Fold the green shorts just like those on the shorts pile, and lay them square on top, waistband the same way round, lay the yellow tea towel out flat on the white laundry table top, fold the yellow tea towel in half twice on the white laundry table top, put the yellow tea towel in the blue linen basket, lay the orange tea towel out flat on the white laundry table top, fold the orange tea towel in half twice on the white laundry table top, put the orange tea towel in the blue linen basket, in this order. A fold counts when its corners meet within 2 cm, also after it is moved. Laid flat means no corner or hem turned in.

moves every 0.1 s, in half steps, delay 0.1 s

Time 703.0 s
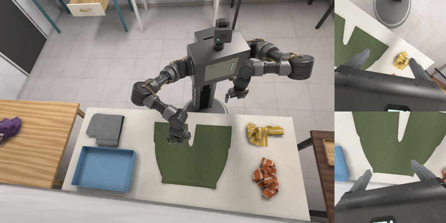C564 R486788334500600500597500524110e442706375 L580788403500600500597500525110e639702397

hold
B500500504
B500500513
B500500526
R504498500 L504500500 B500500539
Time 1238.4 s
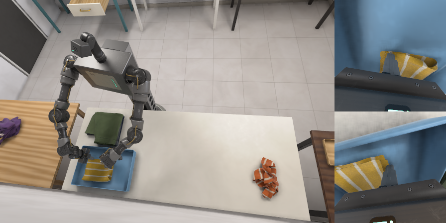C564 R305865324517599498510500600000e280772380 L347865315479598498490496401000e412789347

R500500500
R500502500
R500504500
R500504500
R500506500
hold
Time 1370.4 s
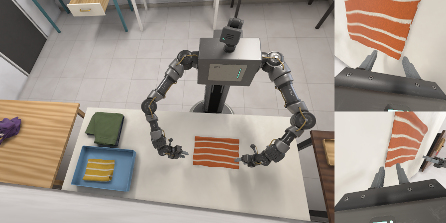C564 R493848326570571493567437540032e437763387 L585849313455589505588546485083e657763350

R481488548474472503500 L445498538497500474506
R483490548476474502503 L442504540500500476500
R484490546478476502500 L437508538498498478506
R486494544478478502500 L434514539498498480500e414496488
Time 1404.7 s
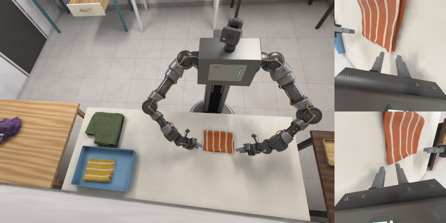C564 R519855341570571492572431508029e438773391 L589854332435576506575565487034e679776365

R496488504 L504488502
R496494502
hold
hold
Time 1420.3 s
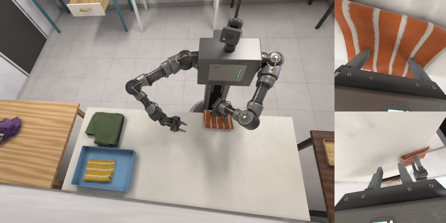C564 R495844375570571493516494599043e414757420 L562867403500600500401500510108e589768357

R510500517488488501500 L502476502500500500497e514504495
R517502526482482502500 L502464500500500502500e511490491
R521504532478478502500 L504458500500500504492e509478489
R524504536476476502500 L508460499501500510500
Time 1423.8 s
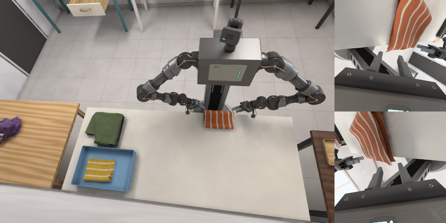C564 R531860422571570492431572507043e422786424 L595860416429570508431428507042e704790405

hold
hold
hold
R504504500 L496502500
R508508501 L494506501
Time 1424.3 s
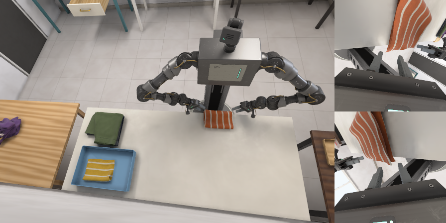C564 R531860422571570492431572507043e423786424 L594860416429570508431428507042e704790405

R512512501 L490512501
R514514501 L486514501498500500500
R518516498500500498500e517516484 L482516504
R518516498e517516484 L484516502
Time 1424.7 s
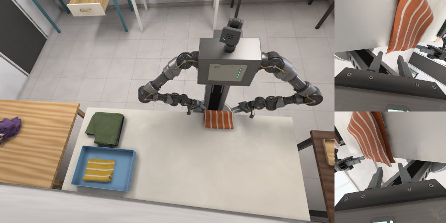C564 R534863422572569493431572507043e425790423 L591863416429570507431428507042e701794405

R518516498 L484516500
R516516496 L484516502
R516518496 L482516502
R516516496 L484516502
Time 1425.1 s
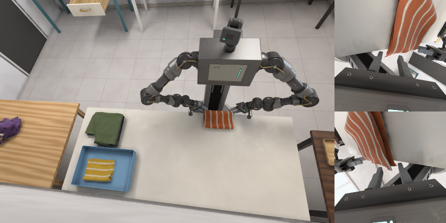C564 R538867422572569493431572507043e429794420 L588866417429570507431428507042e698798404

R514514497 L486512501
R510508497 L492510499
R506504499
L498502500
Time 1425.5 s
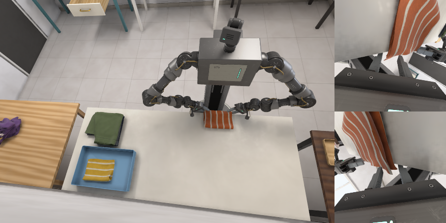C564 R540869421572569492431572507043e431796419 L586869416429570507431428507042e696800404

hold
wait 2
R498500496 L500498496
R497500494 L499498494
R497502492500498502500 L499500492
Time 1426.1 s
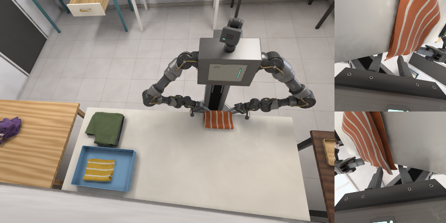C564 R540869421572569492431572507043e431796419 L586868416429570507431428507042e696800404

R499502492 L499500492
R499500494
hold
hold
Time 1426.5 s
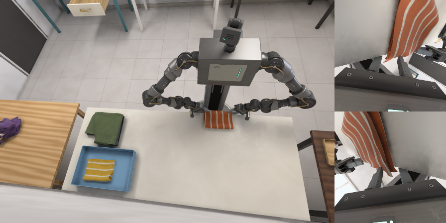C564 R540869420571570493431572507043e431795418 L585868415429570507431428507042e696800403

R500498500498500500495 L500500500500500500493
R500498500500500500489 L500498500500500500488
R500496500
R500496500500500500494 L500496500500500500489
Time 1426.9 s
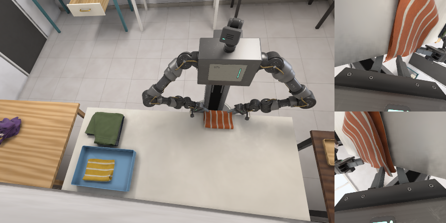C564 R540868419571570493431572507032e431795418 L585868415429570507431428507030e696800403

R500496500
R500496500500500500493 L498496500500500500494
R500496500
R500496502500500500493 L500498500500500500495
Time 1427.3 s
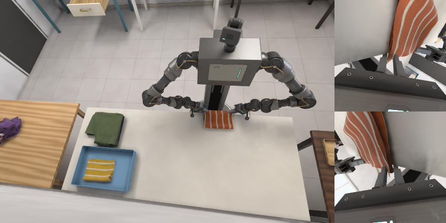C564 R540868419571570493431572507019e431795418 L585868415429570507431428507018e696800403

R500496502 L500496500
R500496502
hold
hold
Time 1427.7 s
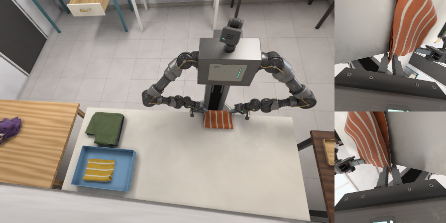C564 R540867420571570493431572507012e431794418 L585867415429570507431428507013e696799403

R500500500500500500494 L500500500500500500494
R500500500500500500494 L500500500500500500494
hold
hold
hold
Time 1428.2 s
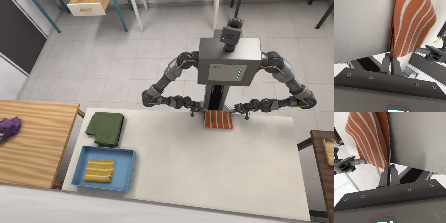C564 R540866420572569493431572507005e431794418 L585867415428569507431428508007e696799403

R496504500500500502490
hold
hold
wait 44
L502500500
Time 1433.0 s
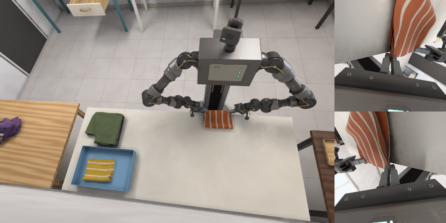C564 R540866420572569493431572506004e431794418 L585867415428569507431428508007e696799403

L500498500
L500498500
L502500500500500498490
hold
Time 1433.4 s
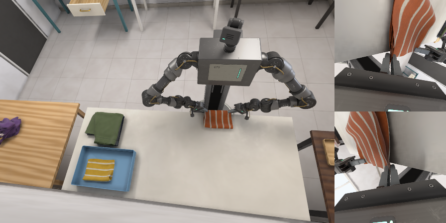C564 R540866420572569493431572506004e431794418 L584866415428569507431428508005e696800403

hold
hold
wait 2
R498494498 L504498498
R498484496502502504500 L502488496
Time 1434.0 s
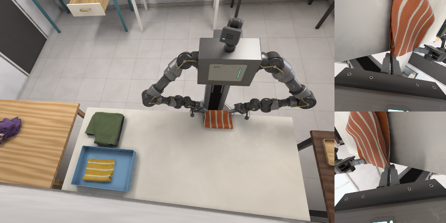C564 R540866420572569493431572506004e431794418 L584865415428569507431428508004e696799402

R499470492 L501476492
R499460488500502502500 L501464490502500498500
R498456484500502500500 L501458486
R496456480 L498458482
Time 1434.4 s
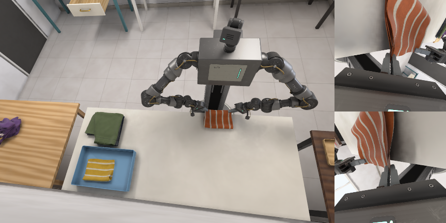C564 R540858417571570493431572508004e429790415 L584858413429570508431428507004e696797399

R496458478 L498460480500500502500
R496460476500500498500e493466475 L498458478e503472472
R497460474 L499458474
R497462474 L499462472
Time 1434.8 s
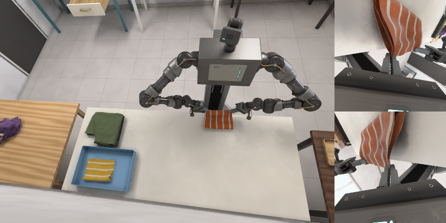C564 R540850413572569493431572508004e428784411 L583850408428569508431428507004e696791393

R495464470 L497464472500500502500
R495464468500500498500 L497464470
R497466466 L497466466
R497468466 L497468466
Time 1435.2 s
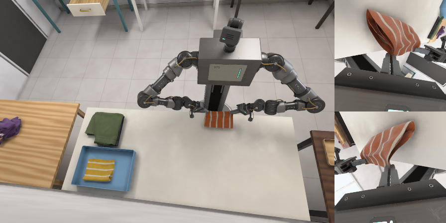C564 R539842406573568492432573508004e427776406 L583842402427568508432427507004e696786387

R497470466 L496470464500500502500
R494470464 L496470464
R496470462500500498500 L498472462
R496472462 L496472462
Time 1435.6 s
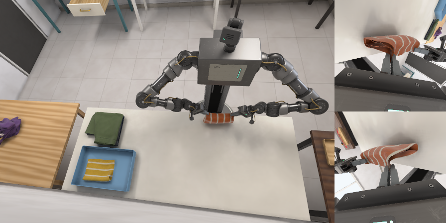C564 R538836398573568492432573508004e427769402 L582836394427568508433426507004e695780382

R494474462e500462482 L496474462
R494476460e502462482 L496474460
R496476458e502466484 L496476460
R496476458e503468486 L498476458
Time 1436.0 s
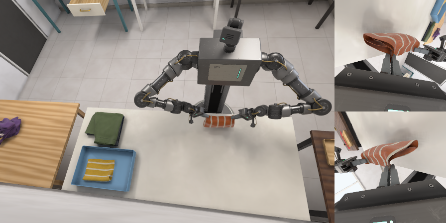C564 R537830390573568492433574508004e427761398 L581831386427568508433426507004e694775377

R496478460 L498476458
R496476458 L496476458
R494476458 L496476460
R494476460 L496476460e494472482
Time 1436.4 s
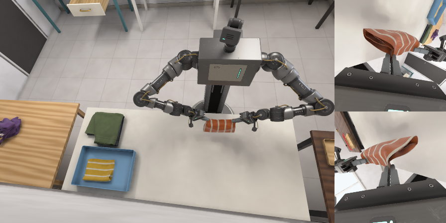C564 R536826381573568493433574508004e428755395 L580826377427568508433426507004e693770374

R496476460 L496476460e496470482
R496474460500502502500 L496474460
R496474460 L496474462500500498500
R496472460500500502500 L496472460
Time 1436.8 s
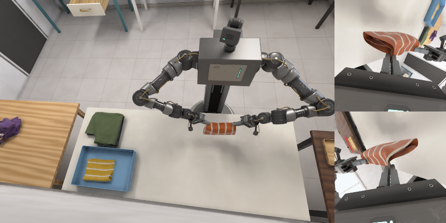C564 R536820373573568492432573508004e428750393 L579821368427568508432427507004e691764370

R494474462 L496474462500500498500
R496472462498500502500 L498474462
R496472462498500504500e511466485 L496472462500500498500
R496472462500500504500e511466485 L496472462500500496500
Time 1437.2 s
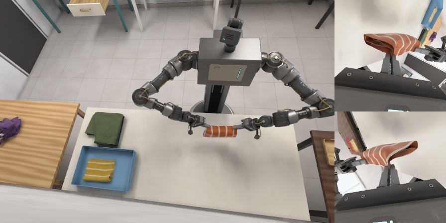C564 R535815365572569492431572507004e430744391 L578815360428569508431428507004e689760367

R494474460e507468489 L496472462
R494474460500500502500e507476491 L496472460
R494474462e507476491 L496474462500500498500
R496472464500500502500e511476491 L496472462500500496500
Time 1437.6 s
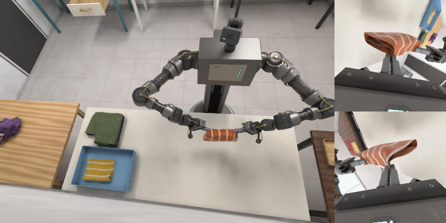C564 R534809357571571493430571508004e432738389 L577809352429570508430429507004e686755364

R496470462500500502500 L498472462
R496474462500502504500 L498474462
R496472462 L496470462500498498500
R496472464500500502500 L496472464500500496500
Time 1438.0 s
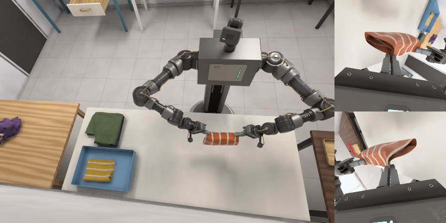C564 R533803349569572492429570508004e434734387 L577804344430571508429430507004e683750361

R495478470500500502500 L497478470
R496484478 L498484478500500498500
R499490488
L502496496
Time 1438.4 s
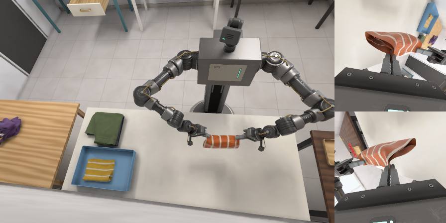C564 R532800344569572493428569508004e436731386 L576800339431572508428431507004e681747359

hold
hold
hold
hold
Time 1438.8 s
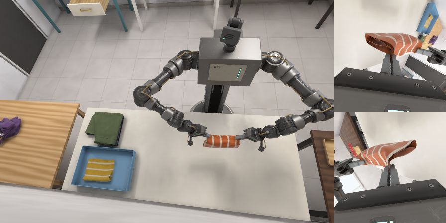C564 R533800344569572493428569508004e436731386 L576800339431572508428431507004e681747359

hold
hold
hold
hold
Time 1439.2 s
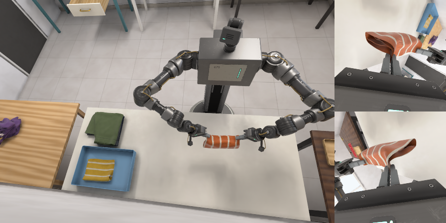C564 R533800344569572493428569508004e436731386 L576800339431572508428431507004e681747359

R498500500
hold
hold
hold
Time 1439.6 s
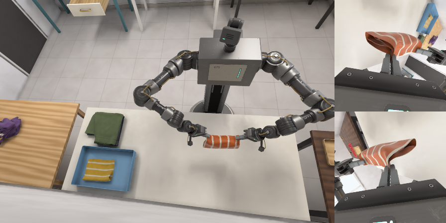C564 R532800344569572493428569508004e436731386 L576800339431572508428431507004e681747359

hold
B500500497
B500500491
B500500483
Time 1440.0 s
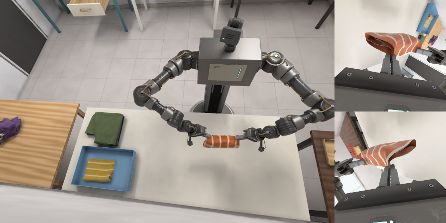C564 R531800344569572492428569509004e435731387 L575800339431572508428431508004e680747358

B500500476
L496498502 B500500469
R496500502 B500500463
B500500457
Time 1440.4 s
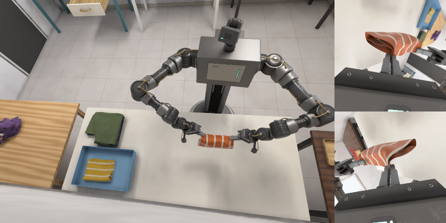C564 R521800348567572486429569515004e429731399 L563800339432572514429431514004e670747348

L500500500 B500500452
L500500500 B500500446
B500500442
B500500436
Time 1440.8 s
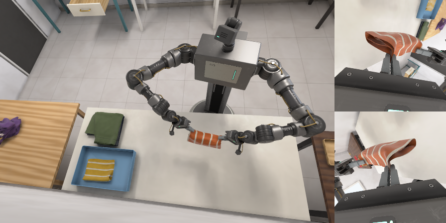C564 R503800357564572475433569526004e420731422 L544800341436572525432431525004e650747333

R496498502 B500500432
B500500428
B500500425
B500500421
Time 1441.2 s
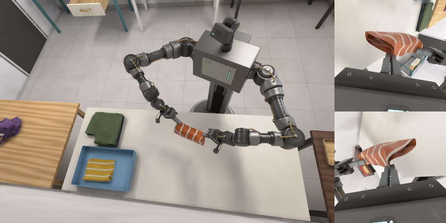C564 R481800374558572462440569540004e415731455 L517800349442572538439431539004e620747318

B500500420
B500500418
L500498502 B500500417
R500500502 B500500415
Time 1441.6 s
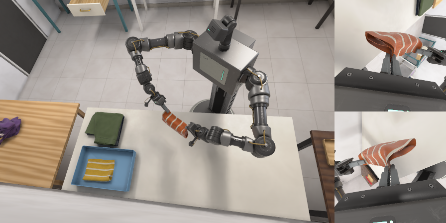C564 R461800397547572449452569554004e417731493 L491800365454572551451431553004e582747310

B500500415
B500500415
B500500417
B500500419
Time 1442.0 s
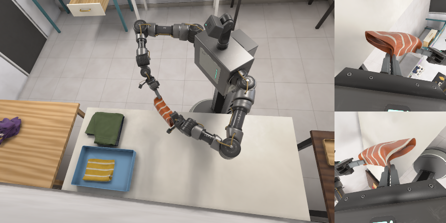C564 R448800427532572439467569564004e430731530 L468800388468572561466431564004e542747311

B500500422
L502500498 B500500423
B500500426
B500500431
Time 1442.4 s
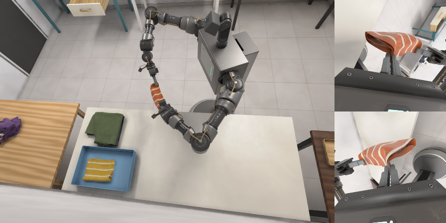C564 R443800456517572433483569570004e449731561 L453800413483572567481431570004e508747321

B500500434
B500500439
B500500445
R500500498 B500500449
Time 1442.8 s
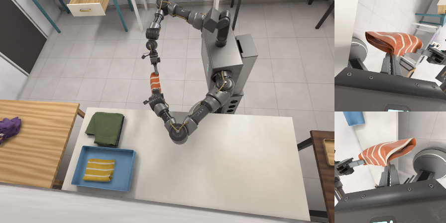C564 R443800479504572431496569572004e469731581 L446800436496572569495431572004e482747335

R500500498 B500500455
B500500461
L502498496 B500500467
B500500473
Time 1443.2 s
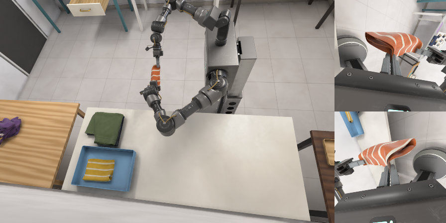C564 R446800494495572431505569572004e484731592 L443800451505572569504431572004e467747346

R500498498 B500500480
B500500487
R500500498502500500500 L500500496 B500500494
B502500499
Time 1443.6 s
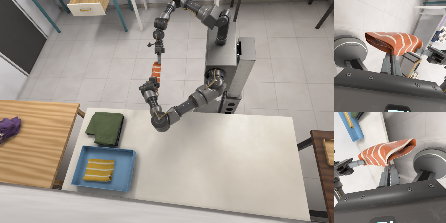C564 R447800499492572431508569572004e489731595 L443800456508572569507431572004e462747351

B507500500
B513500500
L496502500 B519500501
R494502503 B525500501
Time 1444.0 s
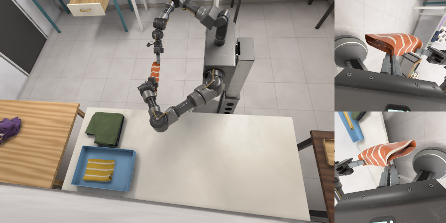C564 R443800499492573432508569572004e484731596 L438800456507572569507431572004e457747351

B531500500
B536500500
B542500500
B547500501
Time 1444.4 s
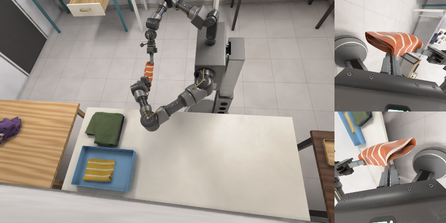C564 R427799501492573432508569572004e469731598 L423800458507572569507431572004e442747353

B551500501
B556500500
B560500500
B564500500
